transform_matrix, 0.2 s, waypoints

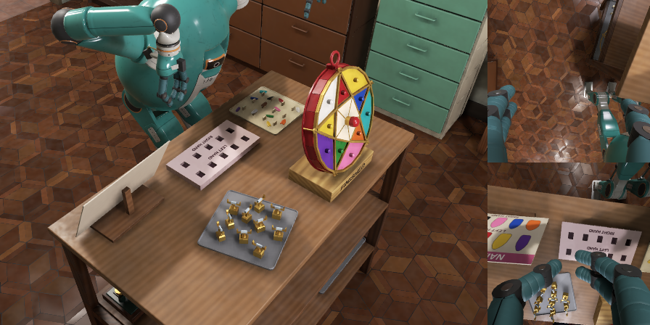R 286 -446 271, 0 0 -100, 0 100 0, 16, tips 0 -17 145, 12 16 147, -12 16 147. L 362 379 211, 1 0 -100, 0 -100 0, 126, tips 0 75 145, 12 -74 147, -12 -74 147. Base. Camera 988 -1346 1090, -34 64 -68, 88 48 2
right matrix: -1.000 0.000 0.001 0.286 0.000 1.000 -0.002 -0.446 -0.001 -0.002 -1.000 0.271; gripper: 0.016; thumb: 0.000 -0.017 0.145; index: 0.012 0.016 0.147; middle: -0.012 0.016 0.147
left matrix: 1.000 0.000 0.009 0.362 0.000 -1.000 -0.003 0.379 0.009 0.003 -1.000 0.211; gripper: 0.126; thumb: 0.000 0.075 0.145; index: 0.012 -0.074 0.147; middle: -0.012 -0.074 0.147
base: 0.000 0.000 0.000

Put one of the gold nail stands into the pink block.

right matrix: -1.000 0.000 0.001 0.287 0.000 1.000 -0.001 -0.446 -0.001 -0.001 -1.000 0.270; thumb: 0.000 -0.018 0.145
left matrix: 1.000 0.000 0.000 0.362 0.000 -1.000 0.000 0.378 0.000 0.000 -1.000 0.211
base: 0.003 -0.028 -0.003
